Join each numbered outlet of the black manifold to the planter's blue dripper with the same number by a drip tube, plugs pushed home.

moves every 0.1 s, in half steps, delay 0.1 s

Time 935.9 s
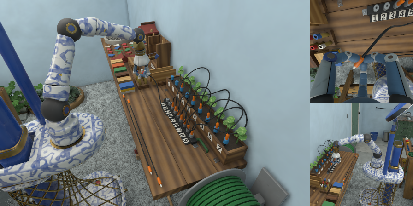C537 R478636498507599508472509404006t500487631i509508631m497509630e407555452

R569402542512458466500
R567406541514458462500
R567406541516460461500
R567406541516462461500
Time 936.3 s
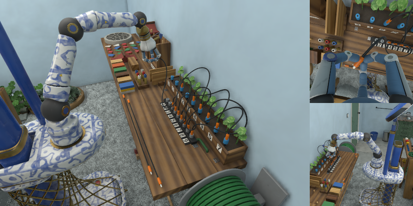C537 R493615507525594521507520402006t500487631i508508631m497509630e410554449

R568406544517462459500
R573412546515464459500
R576428550515468459500
R566494552512476466500
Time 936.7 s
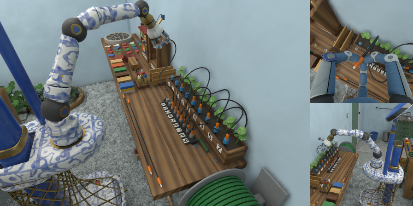C537 R508595516542581540539523411006t500487631i508508631m497509630e415555447

R552560549509484471500
R534604541509488473500e500510513
R519618529509490467500e494500504
R511618519510496456500
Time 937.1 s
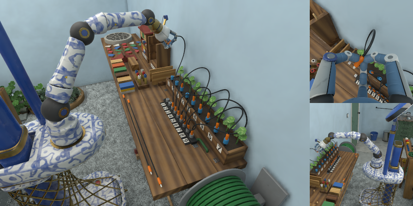C537 R520602527552568551556518419006t500487631i508508631m497509630e420559449

R506614514511504450500
R504606511509516449500
R502598510511526450500
R498592513514532451500
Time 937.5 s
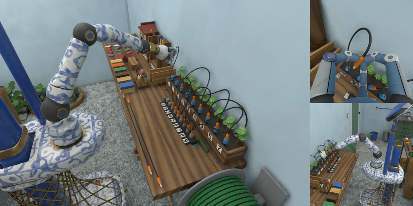C537 R523624530573543553558503419006t500487631i508508631m497509630e424560448

R500588509517534455500
R502578505517530464500
R501566503516524472500
R502552501508514484500
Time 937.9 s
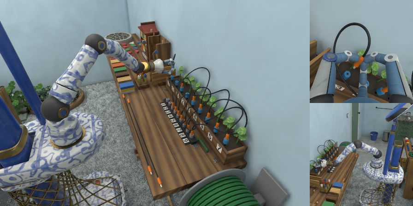C537 R524640532592512538539496408006t500487631i508508631m497509630e428577463

R502538501
R501520498501502498500t500523482i475482472m521481472
Rt500520486i478484478m518483478
Rt500518488i480485481m516484481
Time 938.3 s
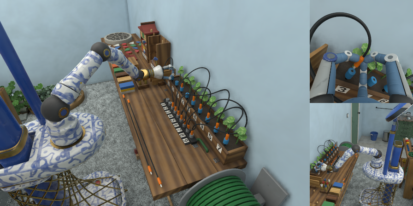C537 R525648532595504532533497405006t500487631i508508631m497509630e429587469

hold
hold
hold
hold
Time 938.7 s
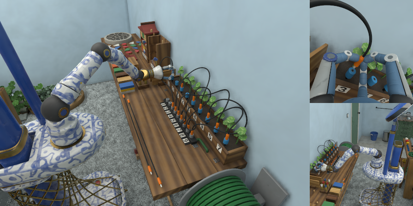C537 R525648532595504532532497405007t500487632i508508631m497509631e429587469

hold
R500500500
R500504500
R499508497
R497512496503500499500
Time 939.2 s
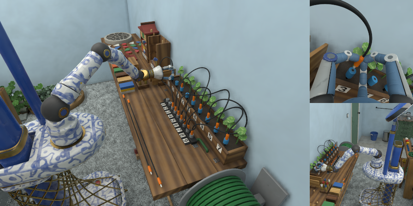C537 R525649532595504532532497405007t500487632i508508631m497509631e429588469

R500512496
R504510497
R505508498
R503508499
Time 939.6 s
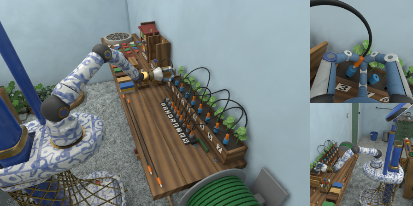C537 R525651532595503532532498405007t500487632i508508631m497509631e430589470

R500508500
R500508500t500520486i479485479m517484479
R500510500t500522483i477483474m519482475
R500510500t500524481i475482471m521481471
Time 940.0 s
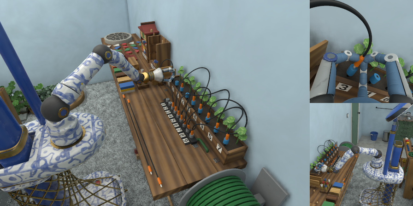C537 R525652532595503532532498405007t500487632i509508631m497509631e430590470

Rt500525480i474482469m522481469
hold
hold
hold
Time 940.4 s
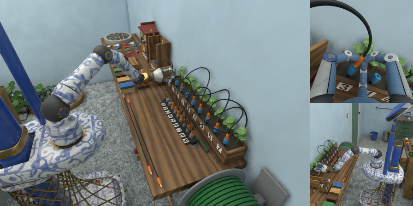C537 R525653532595503532532498405006t500487632i509508631m497509631e430591470

R500510500
R500514500
R500518500
R501522498
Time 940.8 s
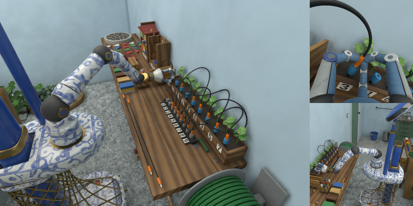C537 R525653532595503532532499405007t500487632i509508631m497509631e430591470

R501526498
R500528500
R500532500
R501528498
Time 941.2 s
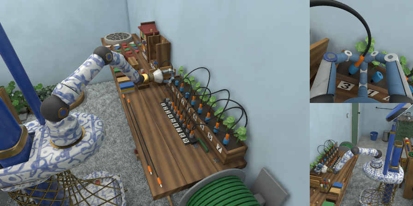C537 R525654532595502532532499405007t500487632i510508631m498508631e431593471

hold
R501528498
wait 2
R503516499
R503504499
R504502497
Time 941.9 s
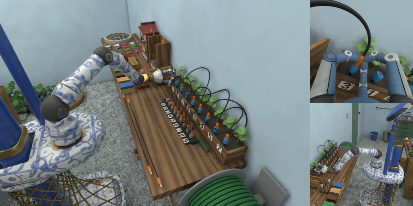C537 R525654532595502532532499405007t500487632i510508631m498508631e431593471

hold
hold
R503500499
R503498499
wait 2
R504496497
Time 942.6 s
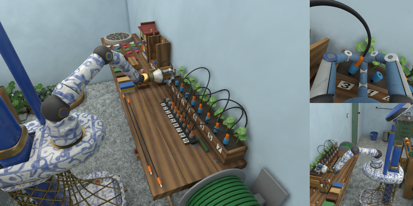C537 R525654532595503532532498405006t500487632i509508631m498508631e430592470

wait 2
Rt500522482i475483473m520484473
R503498499t500510491i487490487m508492487
Rt500495500i505500499m490502499
Rt500489501i512504502m483506502
Rt500489502i514505502m481507503
Rt500491501i512505502m483503503
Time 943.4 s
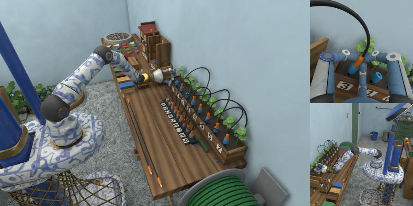C537 R525654532595503532532498405019t500480632i515509631m488511630e431592470

Rt500497500i504502501m489502502
R498504499t500501500m491500502
R489504495m492499502
R477500491t500501500i499500500
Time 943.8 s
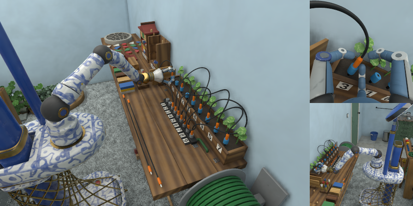C537 R525653531595504532532498405033t500475633i522512633m480513632e430591470

R458488486m494499501
R442470481m499500501
R437446479m504500500
R437422479500500500500m505500499
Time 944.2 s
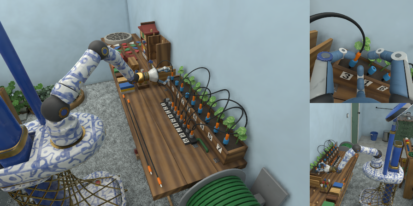C537 R515649528594503533533498406036t500476632i521512633m474512634e427585469

R432404476497500501500m505500499
R423396472489496504500
R414416463470490508500
R411442450452482512500t500502500i497498500m502498500
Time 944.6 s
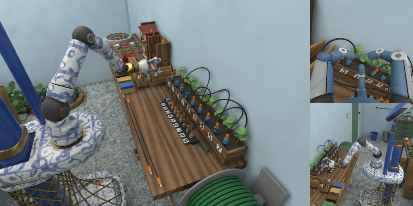C537 R500630523593507535536493407033t500476632i521512633m479512633e416566460

R430468424444478515500t500502499i496498498m503498498
R456486397444478515500t500510495i486492491m514492491
R486498376444476515500t500503500i498499500m502499500
R502504366443474517500t500506497i491495495m509495495
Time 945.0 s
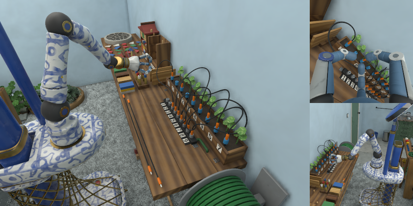C537 R487625506585531542551464422018t500481630i514508629m486508629e405547437

R513508358445474518500t500497503i505503505m495503505
R514510360450476521500t500498502i504502503m496502503
R513508384463482518500
R509506411473488514500
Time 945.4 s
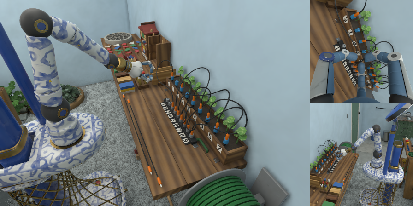C537 R489628478572556540569447450021t500481632i516509632m484509632e398539414

R509508425479492512500
R510510429481492511500
R509506444487492509500
R507504461490496506500e489500504
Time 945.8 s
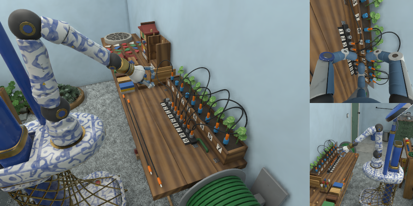C537 R490629462565567537576447462023t500480633i517510632m483510632e394538406

R506506469493498505500e490500511
R505506467493500505500
R506504465493498505500
R504502469493498505500
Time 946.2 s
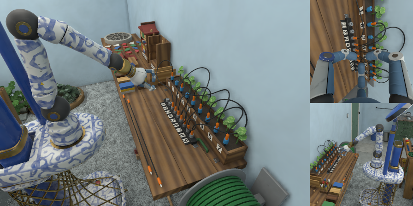C537 R491630456562571534578448466023t500480633i517510632m483510632e392538407

R502502472494498504500
R502502472494498504500
R503502470494498504500
R504504469493498505500
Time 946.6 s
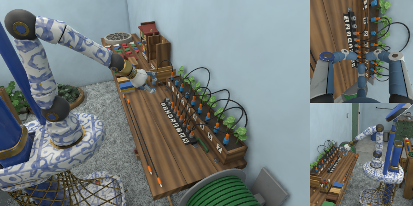C537 R491630450559574532581449470023t500480633i517510632m483510632e392538406

R508506437489494510500
R512510392483492516500
R515510363479492521500
R515512358478492523500
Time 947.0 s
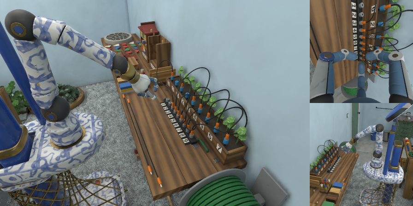C537 R492632434551582528586454479024t500480633i517510632m483510632e392538405

R516514357476490522500
R516514355477490520500
R514514356479490521500
R513514358480488519500
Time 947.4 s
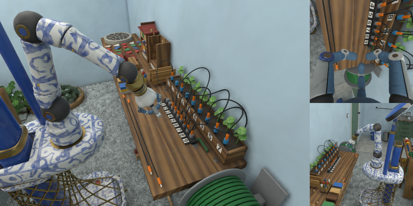C537 R495635404536592518593465492024t500480633i517510632m483510632e400539402

R515514358480484519500
R516514357480480519500
R515530363479478521500
R513550371479476521500
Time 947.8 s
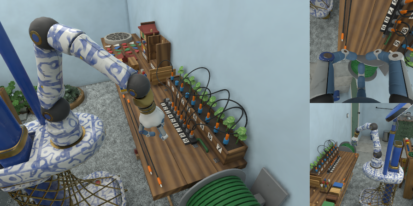C537 R497638374521597509597478508024t500480633i517510632m483510632e414542397

R512574401480474519500
R509596435481474517500
R506602469484478515500
R503596490488484512500
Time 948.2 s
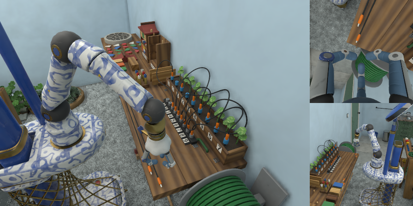C537 R499654355506600499596495528024t500480633i517510632m483510632e431551389

R501582498492490507500
R502568501
R502552501
R499540502
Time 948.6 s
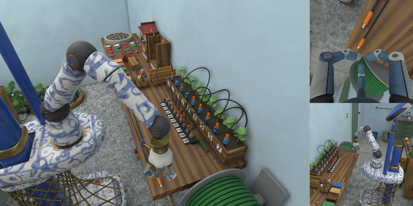C537 R499671354501600495594500534024t500480633i517510632m483510632e440558387

R499526502
hold
hold
hold
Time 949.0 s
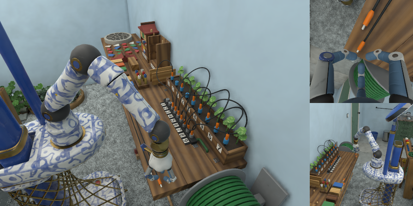C537 R499675355502600495594500534024t500480633i517510632m483510632e443560386

R498510504501500498500
R494522508502500496500
R492534512502500496500
R492540512503500495500
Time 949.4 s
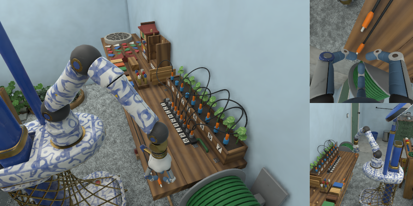C537 R498678356503600496594498534024t500480633i517510632m483510632e443561386

R496540509
R497532505
R498524504
R499518502
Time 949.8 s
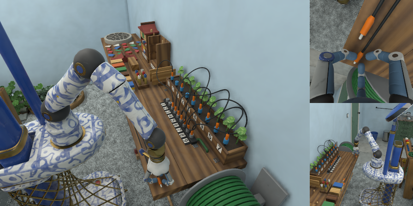C537 R498686358505600497594496533024t500480633i517510632m483510632e445563384

hold
R498502499
hold
hold
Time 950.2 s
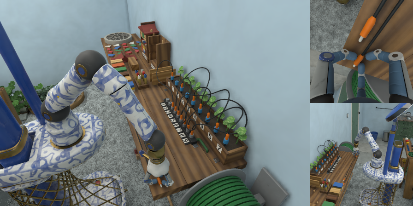C537 R497688358505600497594496534024t500480633i517510632m483510632e446564384

hold
R500500500
R500502500
hold
R500502500t500504500i498499500m502499500
Rt500506500i496498500m504498500
hold
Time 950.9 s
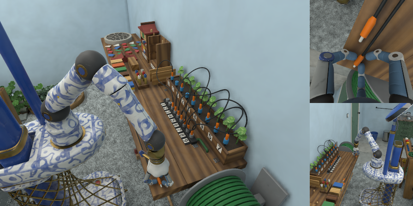C537 R497688358505600497594496534023t500481633i517510632m483510632e446564384

Rt500499500i496498500m500500501
R502502501t500500499i499499499m501499499
Rt500502498i496498497m504497497
Rt500505498i494497496m507496496
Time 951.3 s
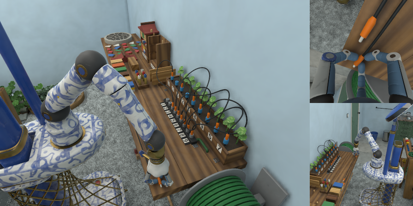C537 R497688358505600497594496534017t500483632i514508633m485509633e447564384

Rt500506497i493496495m507495495
Ri495496496
R501502498i495496497m504496497
hold
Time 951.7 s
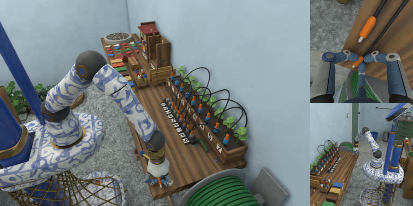C537 R497688358505600497594496534012t500484632i511508631m489508630e447565384

hold
R500502500
hold
hold
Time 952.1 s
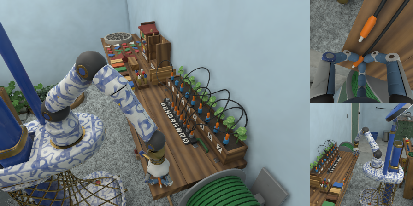C537 R497688358505600496594496534011t500485631i510508631m489508630e447565384

hold
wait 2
R502488501t500511494i489491491m511492492
R504474502499504497500t500519487i480486480m520487481
R505460503499516488500t500524481i475483471m525484472
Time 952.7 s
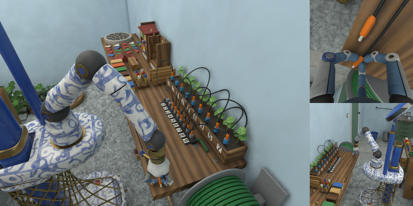C537 R498687358505600496594496533009t500485631i509508630m492508630e446564384

R509452504499530479500t500524481i476483472
R511450505500540473500t500521485i479484478m518484479
R514454507500546471500t500517489i482486483m514486484
R518456509500550471500
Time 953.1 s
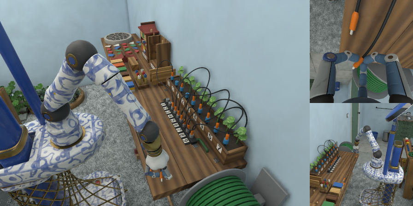C537 R500677358519598493598481511007t500487631i508508630m496509629e440558388

R520456514503552470500t500519487i481485481m516485482
R523458518507552472500t500521484i478484477m518483478
R524462518509550473500t500523482i476483473m520482474
R528468520509548473500t500524481i475482471m521482472
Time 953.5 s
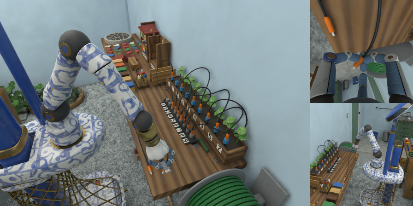C537 R505668361535593485589462474007t500487631i508508630m496509630e434552395

R527472522511546472500
R530476525514546471500
R531478528517546470500t500523482i476482473m520482474
R532482531519544469500
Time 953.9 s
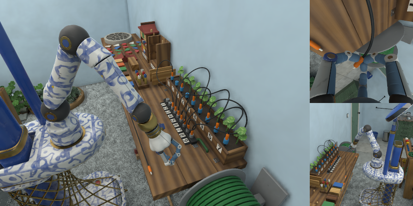C537 R511663366547586479565450443007t500487631i508508630m496509630e432550402

R531484533520542467500t500524481i475482471m521481472
R528484538523540467500t500523482i476482473m520482474
R525486545525538466500t500520485i479484478m517484479
R521488548528534465500t500518488i481485482m515485483
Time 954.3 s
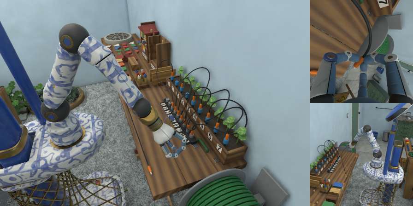C537 R518659373559577475531450419007t500487631i508508630m496509630e431549404

R515490556528530465500t500520485i479484478m517483479
R508490586522520473500t500519486i480484480m516484481
R498492615513508482500t500522484i477483476m519483477
R483498627508504488500t500519487i480485481m515485482
